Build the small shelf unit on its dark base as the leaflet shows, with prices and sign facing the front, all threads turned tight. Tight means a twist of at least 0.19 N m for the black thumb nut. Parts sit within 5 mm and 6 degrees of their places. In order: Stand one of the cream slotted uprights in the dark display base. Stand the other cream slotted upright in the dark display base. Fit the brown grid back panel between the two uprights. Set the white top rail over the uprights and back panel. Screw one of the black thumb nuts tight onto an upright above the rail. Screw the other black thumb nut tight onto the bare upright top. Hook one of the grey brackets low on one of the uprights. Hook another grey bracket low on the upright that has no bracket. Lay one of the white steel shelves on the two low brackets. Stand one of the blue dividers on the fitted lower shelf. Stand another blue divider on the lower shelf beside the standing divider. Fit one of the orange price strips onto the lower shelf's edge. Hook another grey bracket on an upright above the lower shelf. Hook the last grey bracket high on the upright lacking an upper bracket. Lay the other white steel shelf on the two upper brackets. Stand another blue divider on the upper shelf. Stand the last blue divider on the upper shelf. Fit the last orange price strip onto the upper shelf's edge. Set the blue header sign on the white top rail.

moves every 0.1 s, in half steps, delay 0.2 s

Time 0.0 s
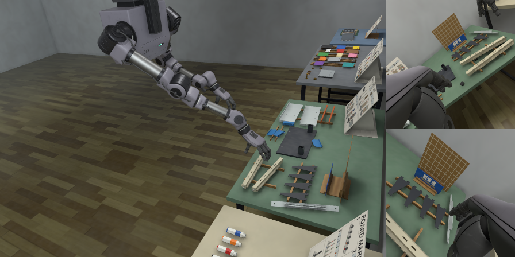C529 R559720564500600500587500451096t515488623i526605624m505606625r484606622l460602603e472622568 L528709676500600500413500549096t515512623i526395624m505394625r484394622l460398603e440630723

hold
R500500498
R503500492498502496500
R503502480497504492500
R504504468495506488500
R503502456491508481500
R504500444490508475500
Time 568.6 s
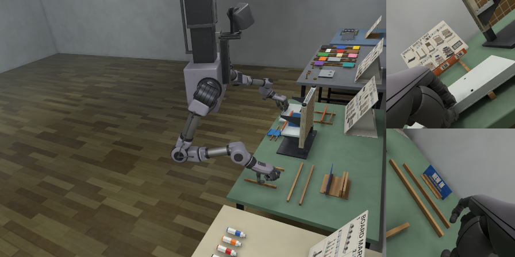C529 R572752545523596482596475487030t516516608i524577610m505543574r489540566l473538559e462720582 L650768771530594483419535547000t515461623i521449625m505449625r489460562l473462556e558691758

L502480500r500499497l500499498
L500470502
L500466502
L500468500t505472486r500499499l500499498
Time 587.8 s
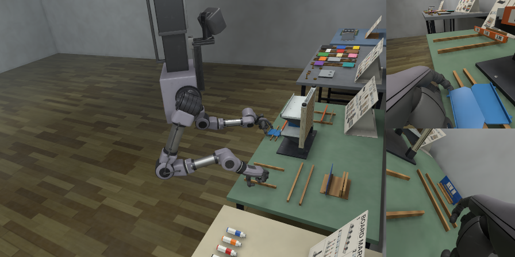C529 R559752543527596489596475513030t516516608i524577610m505543574r489540566l473538559e443720550 L606773704544585470451495413053t515499625i525406626m505457574r489460566l473463560e492728681

Lt501479500i499521500
Lm500500497r500500497l500500497
Lm500500497r500500497l500500498
Lm500500497r500500497l500500498
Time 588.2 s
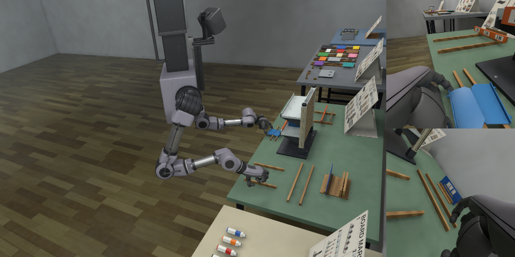C529 R559752543527596489596475513030t516516608i524577610m505543574r489540566l473538559e443720550 L606773704544585470451495413050t515497625i525408626m505457572r489460564l473463557e492728681

L500498500m500500497r500500497l500500498
L500492500m500500497r500499497l500500498
L500484500
L500476500m500500497r500499497l500499498
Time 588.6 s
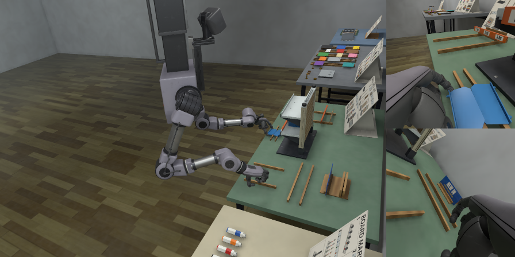C529 R559752543527596489596475513030t516516608i524577610m505543574r489540566l473538559e443720550 L606773704544585470451495413050t514497625i525409626m505457568r489460560l473463555e492728681

L500474500
L500478500
L500486500t503480500m500499498r500499499l500499499
hold
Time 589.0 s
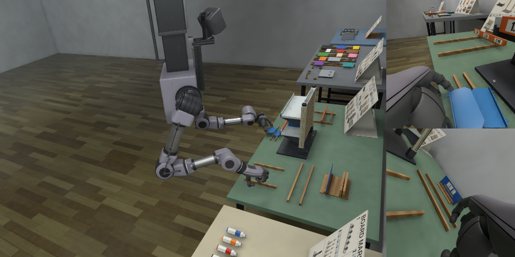C529 R559752543527596489596475513030t516516608i524577610m505543574r489540566l473538559e443720550 L606769704544585470451495413050t514497625i525409626m505457565r488458557l473462553e492728681

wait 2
Rt500500501i500501502m500500501 Lt503480500m500499500l500499499
Rt500496507i500507509m500501511
Rt499487514i501517515m500510532
Rt500477513i502522512m500539546
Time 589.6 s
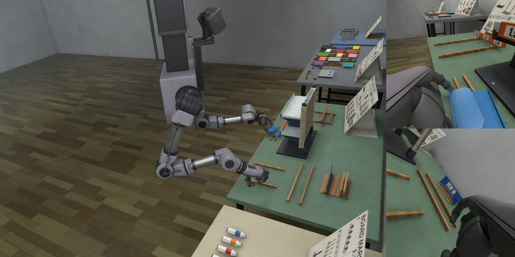C529 R559752543527596489596475513030t516516609i524578610m505543574r489540566l473538559e443720550 L606767704544585470451495413050t514497625i525408626m505455563r488458556l472461551e492728681

Rt500477507i501517505m500559537
Rm500544517
Ri500504499m500525501
Rm500511499
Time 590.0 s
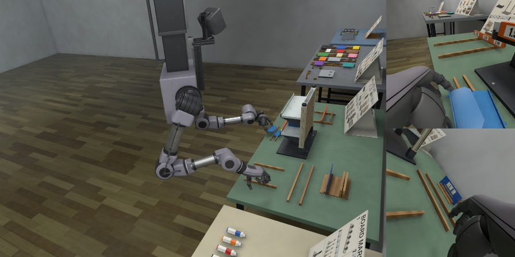C529 R559752543527596489596475513082t515493624i526602625m505579623r489540566l473538559e443720550 L606767704544585470451495413051t514497625i525408626m505455563r488458556l472460551e492728681

Rm500507500
Lt504480500
hold
R502498506500498498500t500508501i500497501m500496500 L502496494500502498500
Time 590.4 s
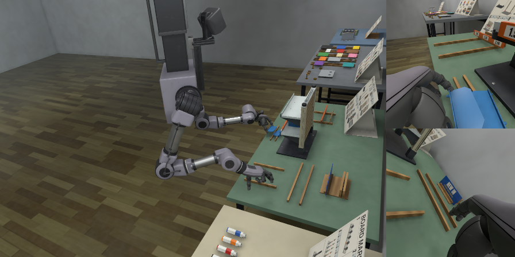C529 R559752543527596489596475513096t515488623i526606624m505606625r489540566l473538559e443720550 L606767704544585470451495413051t514497625i525408626m505455563r488458556l472460551e492728681

R503496514498492494500t500511501i499493501m500492500 L505488484498508494500
R504492524497486490500t500513501i499490501m500490500 L506480468499516492500
R506490534497482484500t500511500i499490500m500489500 L507474456497522488500
R507488543495478482500t500511500i499491500m500489500 L506470448495526484500
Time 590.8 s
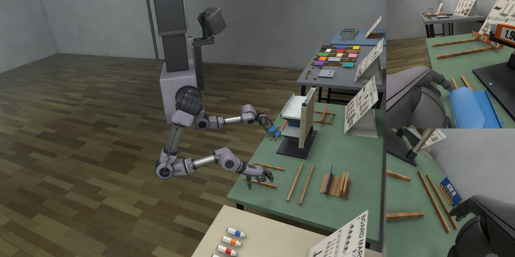C529 R559752545529595489595473516092t515495624i526602625m505602625r489540566l473538559e443720551 L606766703545584469448496414051t516497625i525408626m505455563r488458556l472460551e492728680

R507488549494474477500t500511500i499491500m500489500 L500468442495530482500
R508486551496472476500t500511500i499490500m500489500 L494468441497532482500
R509486549496474476500t500511500i499489500m500489500 L490468441497532482500
R511484549494474476500t500511500i499489500m500489500 L486470443495532480500
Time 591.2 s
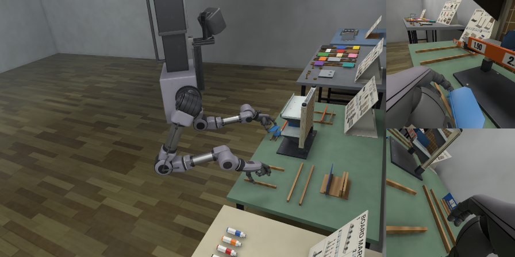C529 R561749554543590491587462531065t515509624i524589626m505588625r489540566l473538559e441719559 L607760692546578459433500425051t516497625i525409626m505455563r488458556l472460551e488729678

R510484553494474476500t500509500i499489500m500489500 L482466445496532478500
R506486553494474476500t500509500i499489500m500489500 L478468446497530480500
R507484551494474474500t500507500i499494500m500495500 L476468442497530480500
R505482550494474474500t500503500i499494500m500495500 L478468442496532478500t501480499
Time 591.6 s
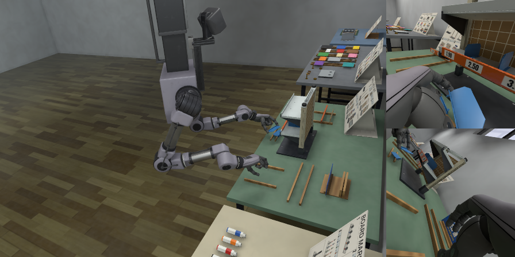C529 R564745564559580496571450549038t515522624i523575626m505574625r489540566l473538559e439719565 L605753679546571447419510443051t516497625i525409626m505455563r488458556l472460551e482729676

R505482550496474474500t500499500i500498500m500499500 L478470442496532478500
R502482552496474474500t500503499i500496499m500496499 L478468444498530478500
R500482552494474472500t500501500i500498500m500498500 L476470440496530478500
R497480550494476474500t500502500i500498500m500499500 L476470440496530478500
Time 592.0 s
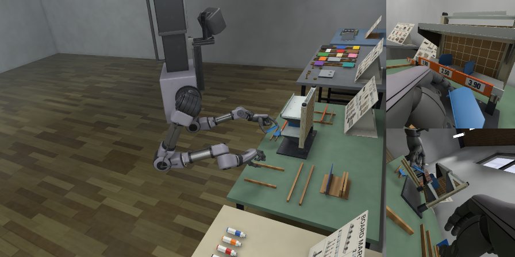C529 R566741576574568505551441562024t515527624i522567626m505567626r489540566l473538559e439719565 L600746666544562435411523461051t515497625i525408626m505455563r488458556l472460551e476729675

R495480550494476474500t500506499i500496499m500497499r500500499l500500499 L476470442496530476500
R494480552494476472500t499500500i500499500m500499500r500500501l500500501 L478472440498532476500
R493480548494476472500t500499500i500501500r500500501l500500501 L478474440498530476500
R493480546496476472500 L480472440496530476500
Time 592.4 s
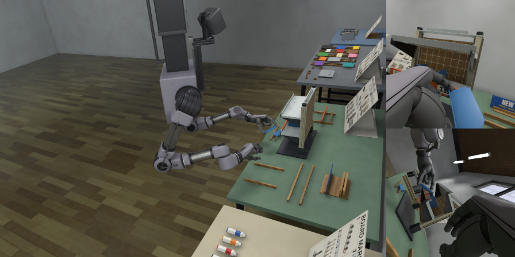C529 R566736587584552515527436572019t515530624i522564625m505565625r489540565l473538559e440719563 L594739653539554425410538480051t514497625i525408626m505455563r488458556l472460551e473729675

R493482544496476470500 L478474442496530478500
R493484544496476470500 L478476444496530476500t504480500
R493486542496476470500 L478476444496530476500
R493488540496476470500 L479480450496528478500
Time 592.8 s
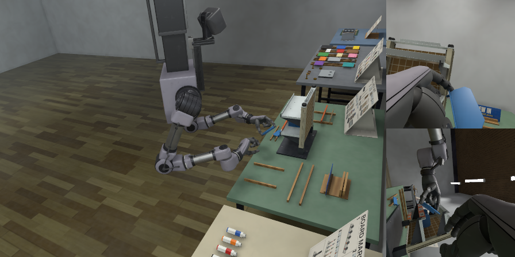C529 R565732597590534527501436577020t515529624i522565625m505564625r489540566l473538560e442720561 L590733640532546417415553497051t514497625i525408626m505455563r488458556l472460551e474729675

R495492538496478470500 L479480452496526478500
R498494534498480472500 L483484461495522480500
R498496532500480472500 L486488471495518484500
R500498526500482476500 L491492481497512490500
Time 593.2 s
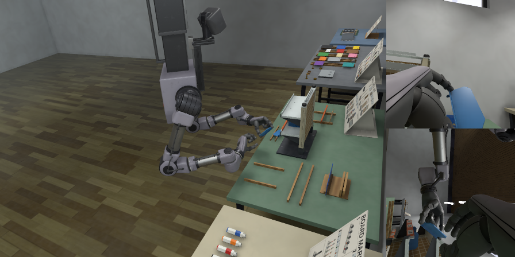C529 R563728606591515540476442577020t515529624i522565625m505564625r489540566l473538560e447723560 L585728629523539411427567511051t516497625i525408626m505455563r488458556l472460551e476729674

R503500520499488482500
R501500512499492490500
hold
hold
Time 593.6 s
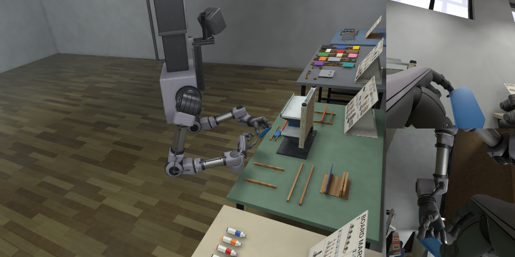C529 R563727612587499550457448574020t515529624i522565625m505564625r489540566l473538560e454725561 L583725625518535408434573515051t516497625i525408626m505455563r488458556l472460551e479729673

hold
R506498504
R512498507498500502500
R517496511498502504500
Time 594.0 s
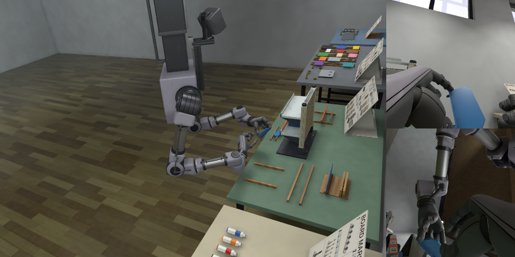C529 R563727613586498551455449573020t515529624i522565625m505564625r489540566l473538560e455725561 L582725625518535408434573515051t516497625i525408626m505455563r488458556l472460551e479729674

R519494511498502504500 Lt501480500
R519496513498502504500
R519496511498502504500
R519498511
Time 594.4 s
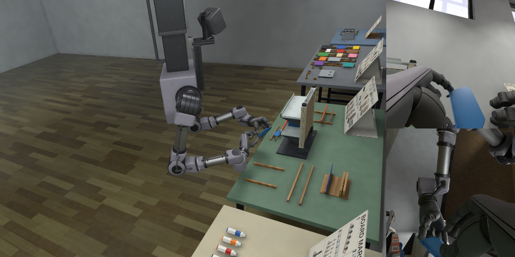C529 R567726615586500551457449574020t515529624i522565625m505564625r489540566l473538560e457726565 L582725625518535408434573515051t515497625i525408626m505455563r488458556l472460551e479729674

R517498511
R515500509
R514500507
R510500505
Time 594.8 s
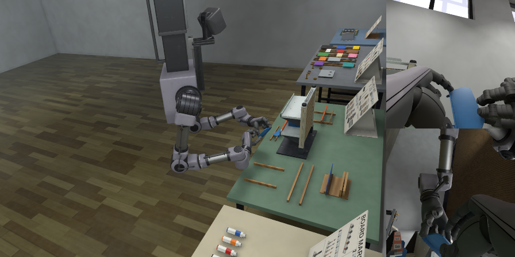C529 R571726617587502550458449575020t515529624i522565625m505564625r489540566l473538560e460727570 L582725625518535408434573515051t514497625i525408626m505455563r488458556l472460551e479729674

R508500505
hold
Lt504480500
Rt500501500i500499500m500498500
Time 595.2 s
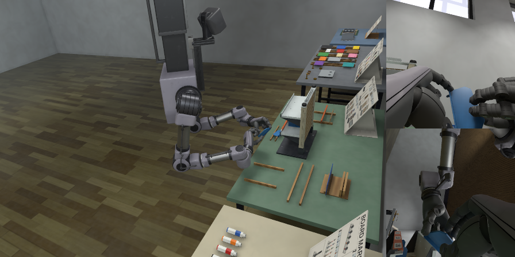C529 R573726618587502550458449575020t515529624i522565625m505564625r489540566l473538560e462727572 L582725625518535408434573515051t514497625i525408626m505455563r488458556l472460551e479729674

Rt500504500i500495500m500495500
Rm500495500
Rt500504500i500495500m500495500
Rt500503500i500495500m500495500
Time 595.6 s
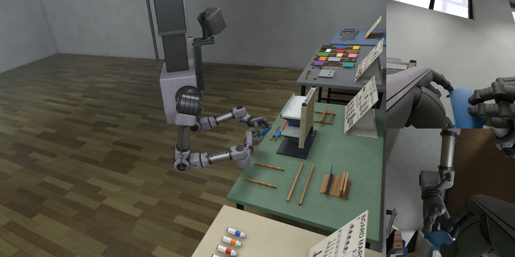C529 R573726619587502550458449575017t515531624i522563625m505562625r489540566l473538560e463727572 L582725625518535408434573515051t515497625i525408626m505455563r488458556l472460551e479729674

Rt500503500i500495500m500495500
Rt500503500i500495500m500495500
Rt500503500i499495500m500495500
Rt500504500i500495500
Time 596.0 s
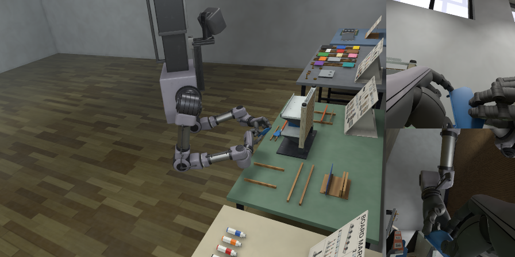C529 R573726619587502550458449575006t515535624i521557625m505556625r489540566l473538560e463727572 L582725625518535408434573515051t515497625i525408626m505455563r488458556l472460551e479729674

Rt499500500i500499499m500499499
Rt501511496i500494497m500494496r500500498l500500498
Rt503523490i499489495m500489494r500500497
Rt504531485i499485493m500486492r500500497l500500497
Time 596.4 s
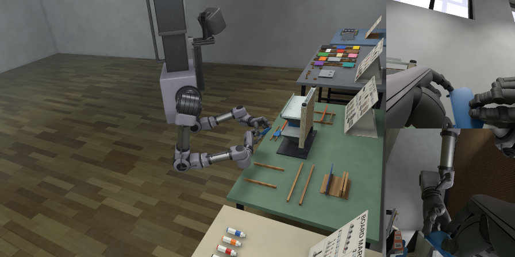C529 R573726619587502550458449575001t515536625i521552626m505552626r489540566l473538560e463727572 L582725625518535408434573515051t515497625i525408626m505455563r488458556l472460551e479729674

Rt504529486m500486492r500500497 Lt501480500
Ri499485493m500485492r500500497l500500498
Rr500500497l500500498
Rr500500497l500500498
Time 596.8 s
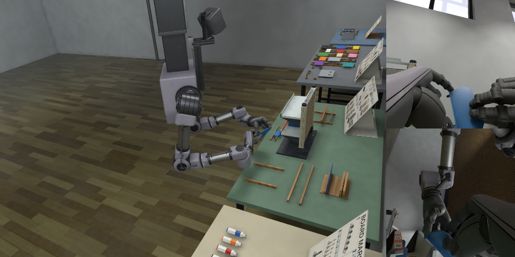C529 R573726619587502550458449575000t515539623i521551625m505551625r489540563l473538557e463727572 L582726625518535408434573516051t516497625i525408626m505455563r488458556l472460551e479729674

Lt501485500i499514500
Rm500485491r500501497l500501498 Lt500495500i499505500
Lt500501500i500499500
hold
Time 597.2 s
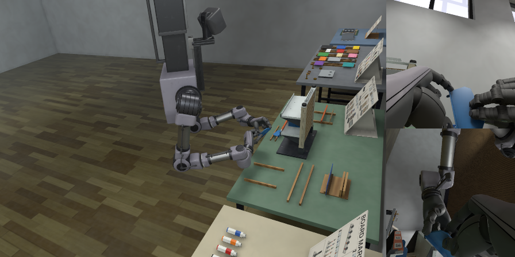C529 R573726619587502550458449575000t515539624i521551625m505551625r489540559l473538555e463727572 L582725625518535408434573516051t515497625i525408626m505455563r488458556l472460551e479729674

Rt505529486r500501499l500501498 Lt500501500
Li500500501
Lt500502500i500497500
Lt500507500i501494500m500501503r500501503l500501502
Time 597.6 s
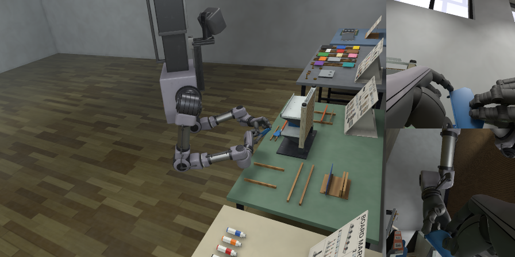C529 R573726619587502550458449575000t515539623i521551625m505551625r488542557l473539553e463727572 L582725625518535408434573516054t515499625i525406626m505455563r488458556l472460551e479729674

Rm500486492r500501499l500501499 Lt500507500m500502507r500501505l501502505
Lm500502507r500501505l501502506
Lm500500507r500501506l500501505
L498498504m500500505r500501505l500500504
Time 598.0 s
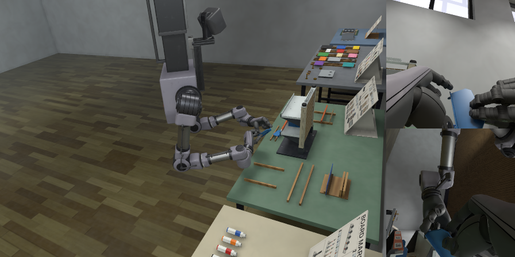C529 R573726619587502550458449575000t515539624i521552625m505550625r488543556l472540551e463727572 L582725625518535408434573515063t515506625i525400626m505456566r488458559l473461553e479729674

L497498510r500501504
L497494518
L496490526
L494488532
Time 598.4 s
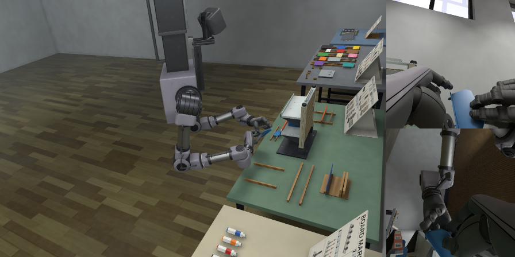C529 R573726618587502550458449575000t515539624i521552625m505550625r488543556l472540551e463727572 L582725626518535408434573516064t515507625i525400626m505457573r489460565l473462559e478729675

L492488534
L494488530
L496490524
hold
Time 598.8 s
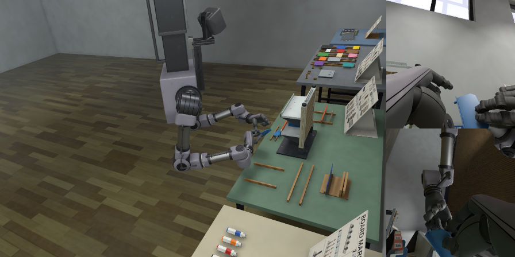C529 R573726619587502550458449575000t515539624i521552625m505550625r488543556l472540551e463727572 L581723632518536408434573516064t515507625i525400626m505457574r489460566l473462559e477729683

hold
hold
L500500500
R502500498 L498500502502500500500
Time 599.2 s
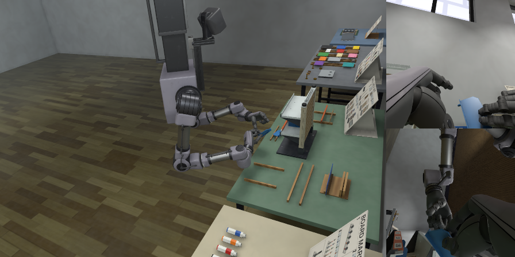C529 R573726619587502550458449575000t515539624i521552625m505550625r488543556l472540551e463727572 L580722635518536408434573516064t515507625i525400626m505457574r489460566l473462559e477728688

R507492486498502506500 L495506510506496502500
R514482469495504512500 L493512516512494505500
R522474449495508518500 L488520527520490507500
R529468434494512522500 L486524535526486508500
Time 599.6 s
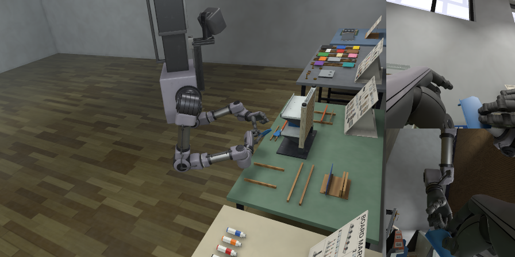C529 R574725617587504549459449576000t515539624i521552625m505550625r488543556l472540551e463727571 L580722636518537409433572516064t515507625i525400626m505457574r489460566l473462559e476728688

R536464420492514528500 L481528543528482508500
R538464412492514530500 L481528547530480508500
R540464409492516532500 L478530551532480508500
R540466409492516530500 L479530549532480508500
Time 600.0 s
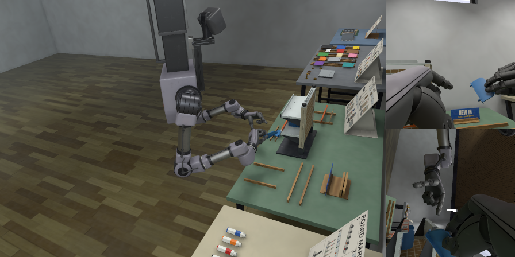C529 R579720604588520543473447580000t515539624i521552625m505550625r488543556l472540551e465728559 L577728643524553419427566521064t515507625i525400626m505457574r489460566l473462559e469727692

R540466409492518530500 L478530553532480508500
R540466409490520529500 L478530553532480508500
R540464411490520529500 L476530558531478510500
R538466412492522530500 L474530558531478510500
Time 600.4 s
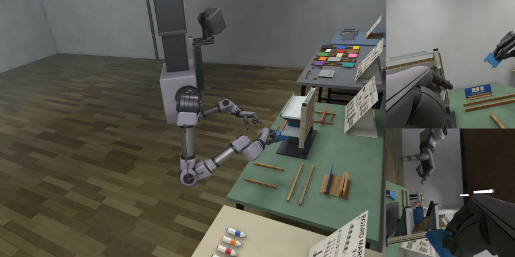C529 R588713584585542532494448585000t516539624i521552625m505550625r488543556l472540551e473725538 L573734655531571437420556524064t515507625i525400626m505457574r489460566l473462559e459725694

R534466416492524530500 L474530556531480510500
R530462416490524527500 L474530558533480510500
R524462421490524525500 L476528558532480508500
R519462423492526526500 L474528558531478510500
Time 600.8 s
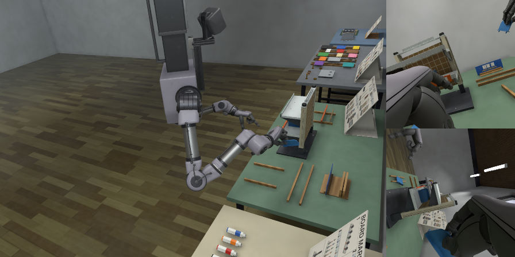C529 R595706565577562517517455587000t516539624i521552625m505550625r488543556l472540551e483717519 L568741668533585460413544523064t515507625i525400626m505457574r489460566l473462559e451722694

R515464429492528526500 L472528558531478510500
R511464429492528524500 L474526560531478510500
R507464430494528522500 L474524556531480510500
R505466432494530522500 L476522552529482510500
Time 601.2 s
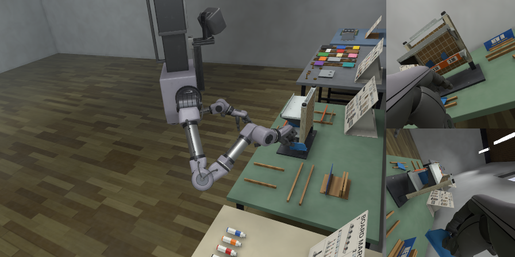C529 R599699548565576500541465585000t516539624i521552625m505550625r488543556l472540551e491706504 L562747682532594485408534518064t515507625i525400626m505457574r489460566l473462559e445720691

R500468438493528520500 L481520539522484508500
R500472446495526516500 L486514529516488505500
R497478456495522514500 L491508515510494503500
R498484468497514510500
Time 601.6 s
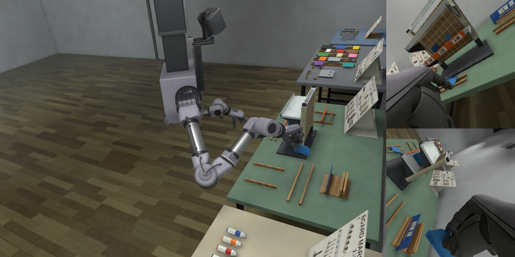C529 R599692534551585485562477575000t516539624i521552625m505550625r488543556l472540551e495694494 L557751693526596507404526511064t515507625i525400626m505457574r489460566l473462559e442719688

R499492484498508504500
hold
hold
R500500500
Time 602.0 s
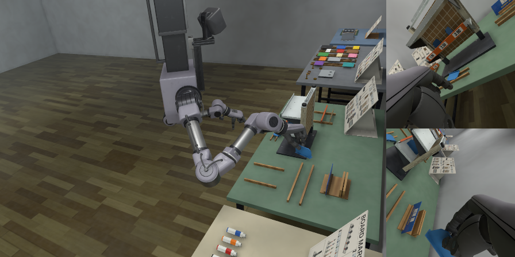C529 R599688526542588477572483568000t515539624i521552625m505550625r488543556l472540551e497688490 L556752695525596511403524510064t515507625i525400626m505457574r489460566l473462559e441719687

hold
B500503506
B499507516
B497511528
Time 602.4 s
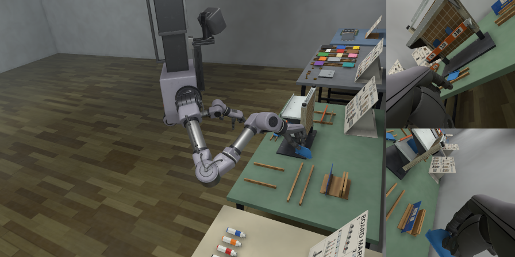C529 R599688526542588477572483568000t516539624i521552625m505550625r488543556l472540551e497688490 L556752695525596511403524510064t515507625i525400626m505457574r489460566l473462559e441719686

B496515539
B495519549
L500500502 B494523559
B492526568
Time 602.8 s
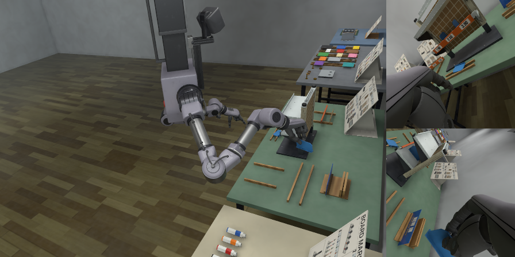C529 R604689540544588480566483573000t516539624i521552625m505550625r488543556l472540551e505688497 L549752706524596513403524503064t515507625i525400626m505457574r489460566l473462559e435719688

B492528572
B491530575
B491531580
B491531580
